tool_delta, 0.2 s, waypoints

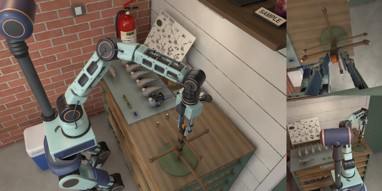R 180 822 599, 0 100 0, 49 0 -87, 36. Base. Camera 1092, 0 72 70, 100 0 0

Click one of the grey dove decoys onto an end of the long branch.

R501498472
